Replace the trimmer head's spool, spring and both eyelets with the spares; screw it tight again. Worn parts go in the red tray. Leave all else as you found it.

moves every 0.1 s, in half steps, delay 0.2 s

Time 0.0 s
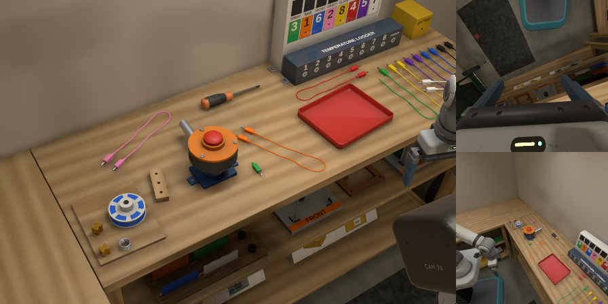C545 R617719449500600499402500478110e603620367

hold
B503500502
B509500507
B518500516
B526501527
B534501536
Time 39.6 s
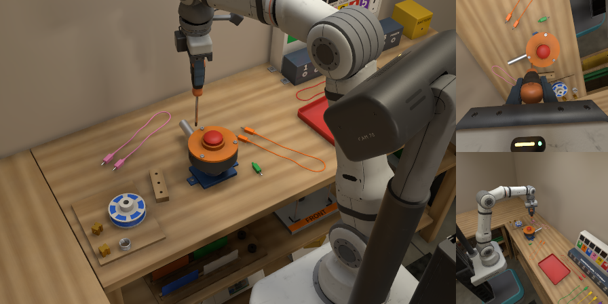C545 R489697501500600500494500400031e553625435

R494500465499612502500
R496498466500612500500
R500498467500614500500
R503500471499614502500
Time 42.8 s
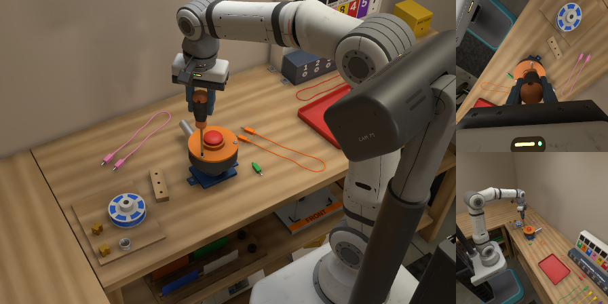C545 R494703482500600500400500500031e562621423

R503502502498382499500
R503502502501380498500
R502502501501380498500
R502502504500382500500
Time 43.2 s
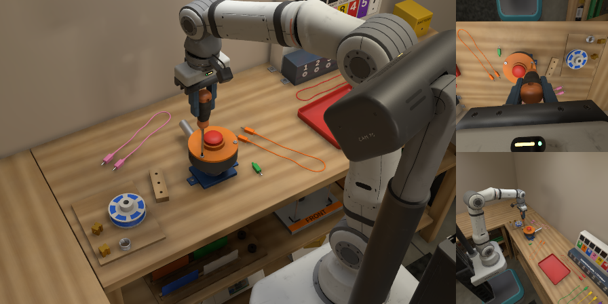C545 R494703482500600500435500424031e562621423

R501502506498382499500
R499502504500382500500
R498502503501380498500
R498502503501380498500
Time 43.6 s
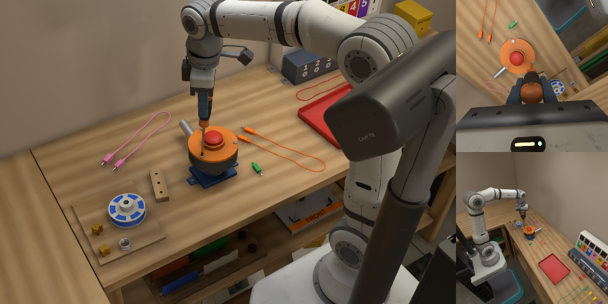C545 R495703483500600500516500401031e562621423

R498502503501382498500
R496502502500382500500
R496502502500386500500
R497502501501396498500
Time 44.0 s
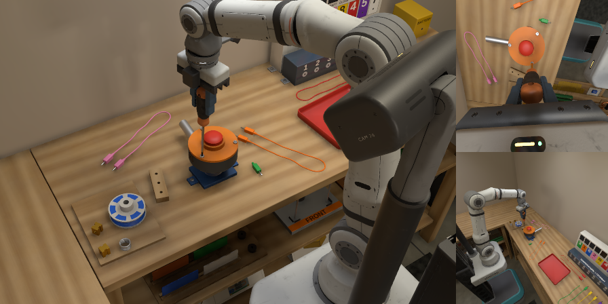C545 R494703484500600500586500449031e562621424

R497502501500434500500
hold
hold
R500502500500500500500
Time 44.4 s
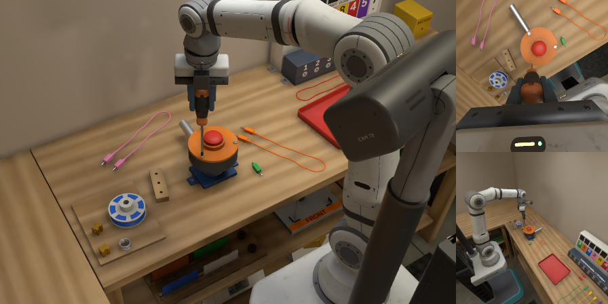C545 R494703484500600500600500507031e561622424

hold
R500500500
R498496499
R498490499500508500500
R501490498500546500500
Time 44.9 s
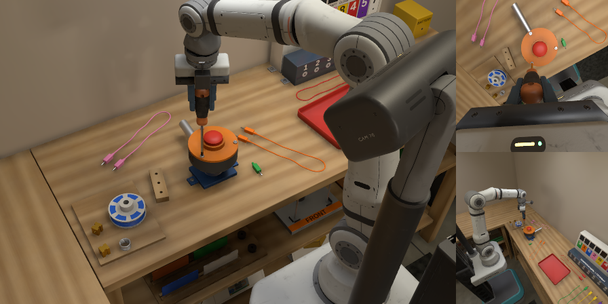C545 R494703484500600500600500507031e561622424

R503492499500586500500
R504496498500608500500
R504498498499616502500
R504498498499618502500
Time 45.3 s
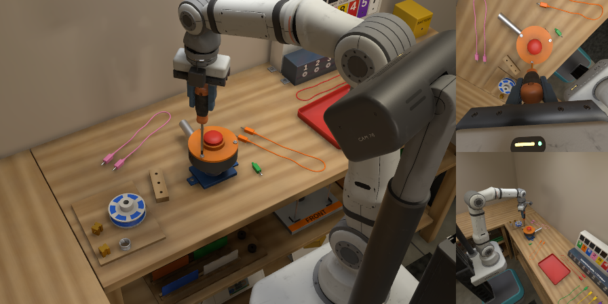C545 R494701484500600500590500456031e562621424

R502498497500618500500
R501500496500618500500
R501500496500618500500
R501500496499618502500
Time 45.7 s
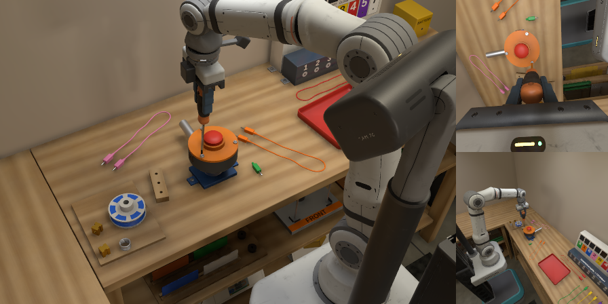C545 R494701483500600500525500403031e562621423

R498500496499618502500
R498500496499618502500
R498498496500618500500
R497498498500618500500
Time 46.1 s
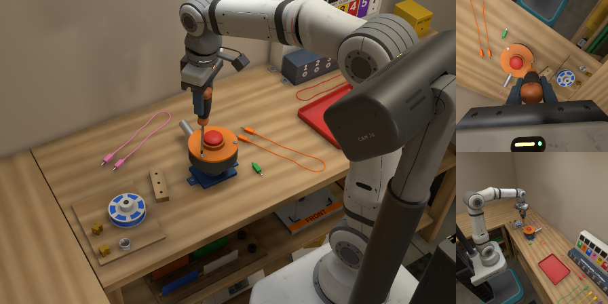C545 R494701482500600500442500418031e563621423

R497500498499618502500
R497500501499620502500
R497498501499620502500
R497498501499618502500
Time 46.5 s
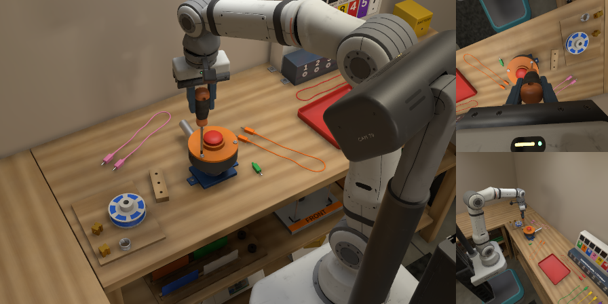C545 R493701482500600500400500492031e562621423

R496500502500618500500
R496500502500618500500
R496500502499618502500
R499500502501614503500
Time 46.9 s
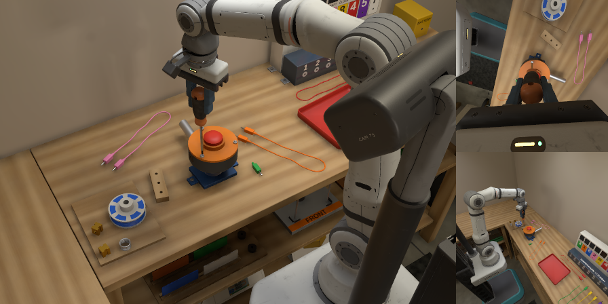C545 R493701482500600500429500571031e561621424

R501504503502604501500
R501508503500566500500
R500512500500518500500
R501508498500460500500
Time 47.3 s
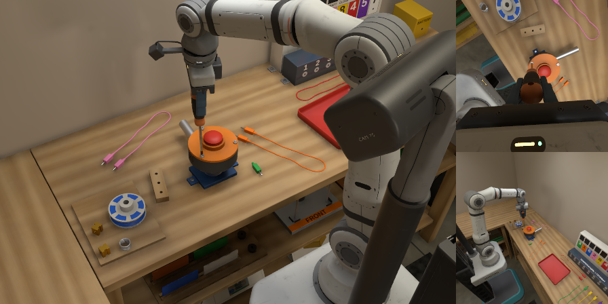C545 R492702483500600500491500600031e561622424

R501504496500414500500
R501504498499390497500
R501504498499382497500
R504504498500380500500
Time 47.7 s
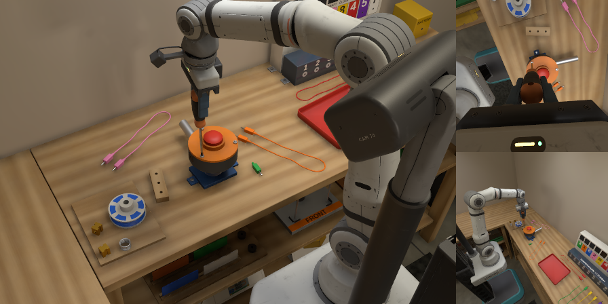C545 R493703482500600500445500583031e561621424

R504504498500380500500
R504504498501380498500
R503504499501378498500
R504504501500378500500
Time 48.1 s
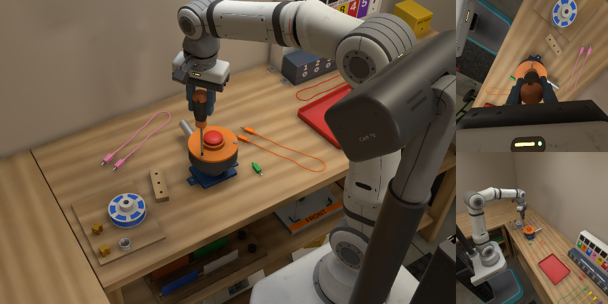C545 R493703482500600500401500512031e562621423

R503504502500380500500
R503504502501380498500
R501504503501378498500
R502504504500378500500
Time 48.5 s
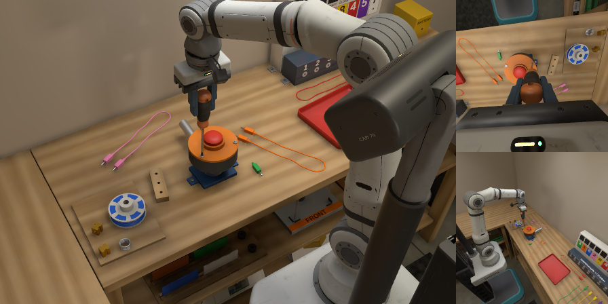C545 R494703482500600500427500432031e562621423

R501504506500380500500
R499504504500380500500
R498504503501380498500
R498504503500380500500
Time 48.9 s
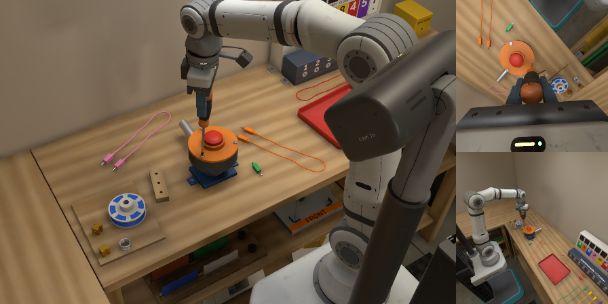C545 R495703483500600500505500400031e562621423

R498504503500378500500
R498504503500378500500
R496504502500380500500
R496504502500384500500
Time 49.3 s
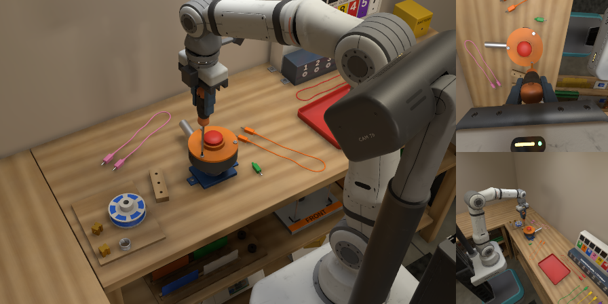C545 R494703484500600500580500440031e561621424

R497504501500394500500
R498504499500432500500
R498504499
R498504499500494500500
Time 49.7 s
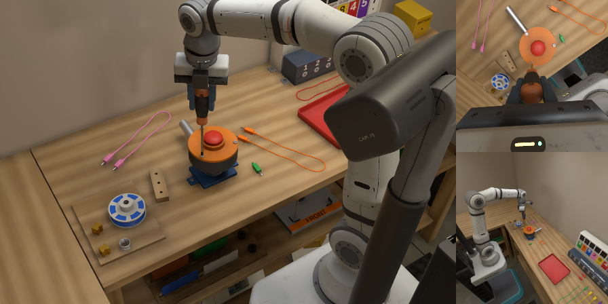C545 R494703484500600500600500505031e561622424

hold
R500502500
R500498500
R500492500500506500500
R500490500500544500500
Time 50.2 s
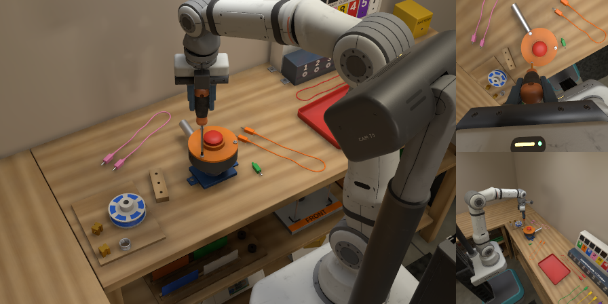C545 R494703484500600500600500507031e561622424

R503492499500584500500
R504496498500608500500
R504498498500616500500
R502498497499618502500
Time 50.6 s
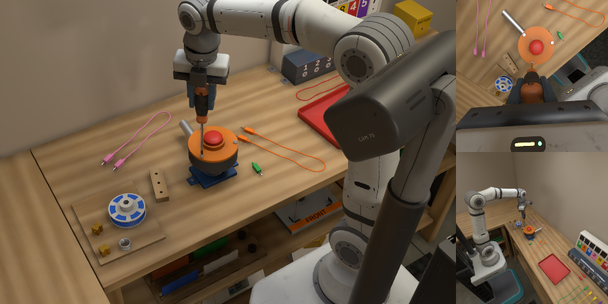C545 R494701484500600500594500466031e562621424

R502500497499618502500
R501500496500618500500
R501498496500618500500
R499498494500618500500
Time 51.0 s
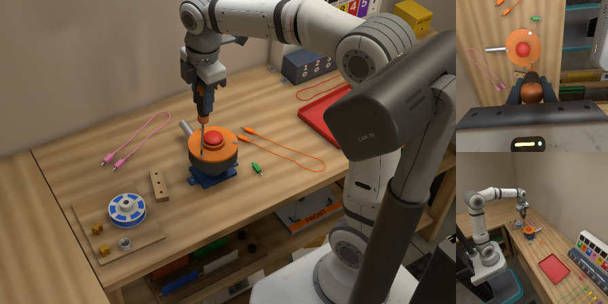C545 R494701483500600500535500406031e562621423

R501500496499618502500
R498500496499618502500
R497500498500618500500
R497500498500618500500
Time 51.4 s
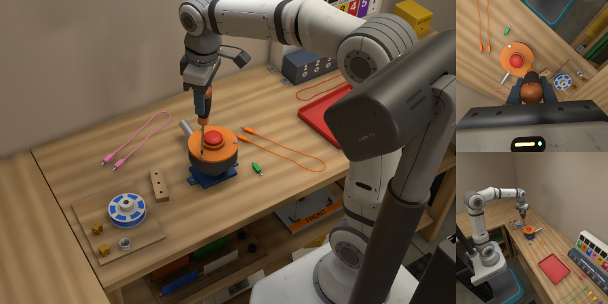C545 R494701482500600500442500418031e562621423

R497500498499620502500
R498498499499620502500
R497498501499618502500
R497500501500618500500
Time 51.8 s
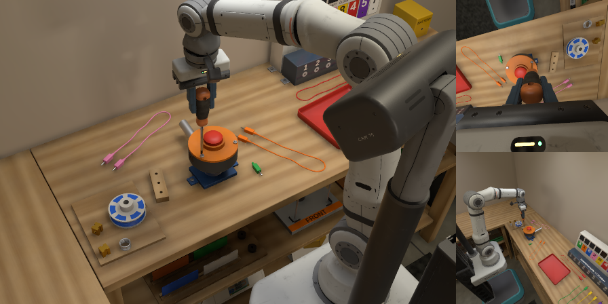C545 R493701482500600500402500481031e562621423

R497500501500618500500
R496498502500618500500
R498498503501618503500
R498502503501616503500
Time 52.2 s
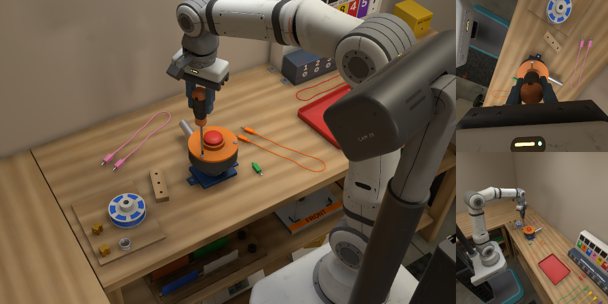C545 R493701482500600500422500562031e561621424

R501504503500604500500
R499508502500564500500
R500512500500516500500
R501508498500460500500
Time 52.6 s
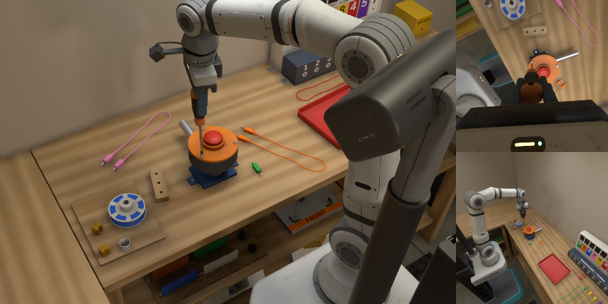C545 R492702483500600500488500599031e561622424

R501506498500416500500
R501506498501390498500
R502504497501382498500
R502504497501380498500
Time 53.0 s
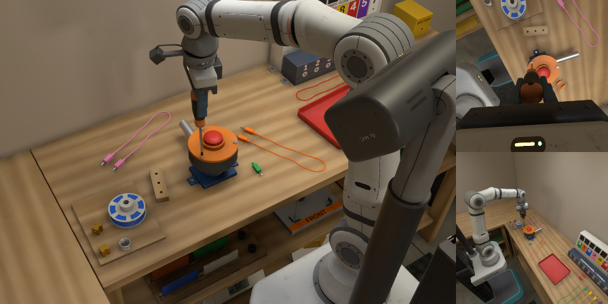C545 R493703482500600500454500589031e561621424

R503504499501380498500
R504504501501380498500
R504504501500378500500
R503504502500378500500
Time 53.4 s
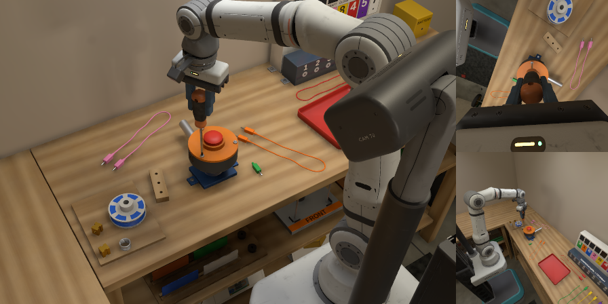C545 R493703482500600500403500523031e562621423

R503504502501380498500
R503504502503380499500
R503504502502380501500
R502504504500378500500
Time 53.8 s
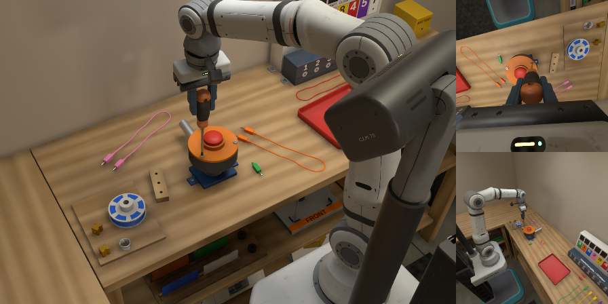C545 R494703482500600500420500440031e562621423

R499504504501378498500
R499504504501380498500
R499504504502380501500
R499504504500380500500
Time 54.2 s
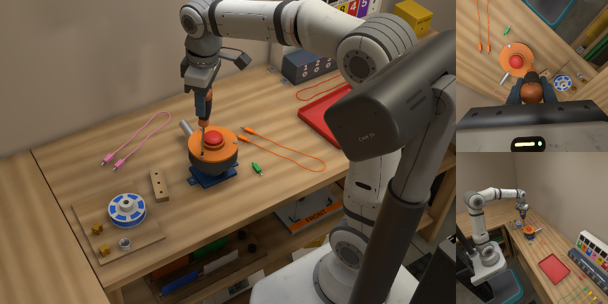C545 R495703483501600500494500400031e562621423

R498504503500378500500
R496504502500378500500
R496504502500380500500
R496504502500384500500
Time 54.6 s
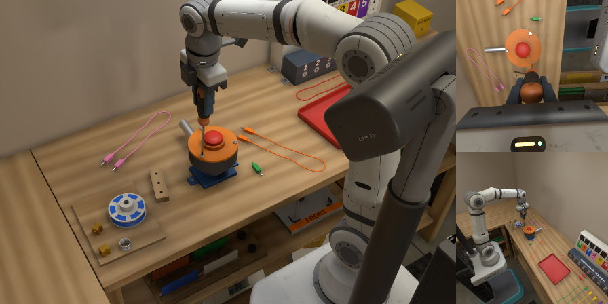C545 R494702484500600500573500431031e561621424

R496504502500394500500
R497504501500432500500
hold
hold
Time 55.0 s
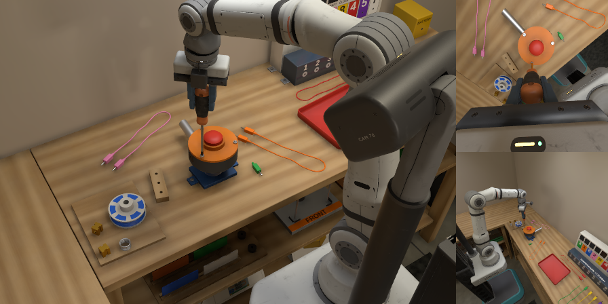C545 R494702484500600500600500502031e561622424

hold
R500498500500498500500
R501494498500506500500
R501492498502542501500
R502492497502584501500
